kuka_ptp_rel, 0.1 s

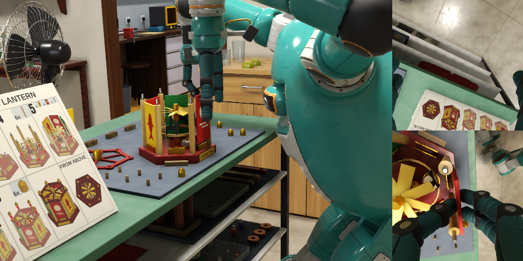R joints 126 67 -75 131 115 -85 -54, 335 -101 174, -8 3 -100, -84 54 8, 0, tips 0 -7 146, 12 8 147, -12 9 146. L joints 147 115 -91 129 -61 106 131, 327 354 254, 0 1 -100, 11 99 1, 126, tips 0 75 145, 12 -74 147, -12 -74 147. Torso joints 383. Base. Camera 355 1257 445, 0 -97 -26, -100 1 -4

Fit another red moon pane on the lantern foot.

R: PTP_REL {A1 -0.30, A2 0.10, A3 -0.11, A4 -0.29, A5 -0.30, A6 -0.05, A7 -0.46}
